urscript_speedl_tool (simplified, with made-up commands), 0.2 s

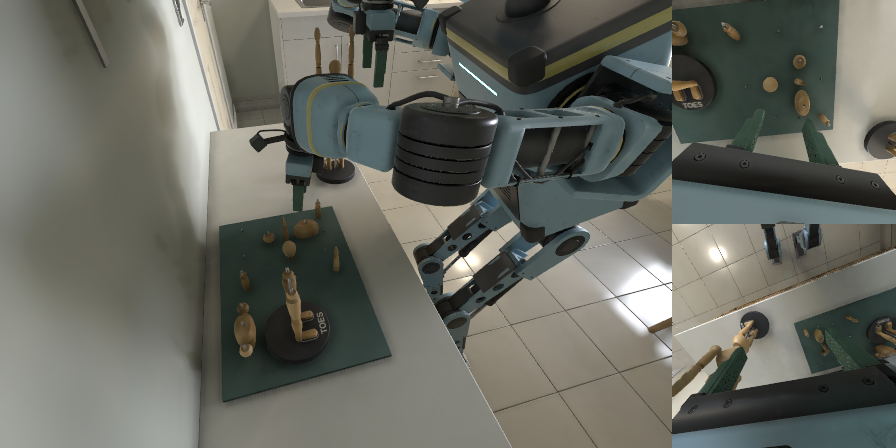R 81 258 762, 0 100 0, 13 0 -99, 110. L -80 454 562, -12 99 0, 6 0 100, 54. Base. Camera 629, 0 69 72, 100 0 0

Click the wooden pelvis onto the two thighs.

right: speedl(in_tool([0.000, 0.000, 0.000, 0.00, 0.00, 0.00]), a=5)
right: rq_move(0)
left: speedl(in_tool([-0.008, 0.120, 0.131, 0.06, -0.24, -0.68]), a=5)
left: rq_move(130)
set_base([0.000, 0.000, 0.00])
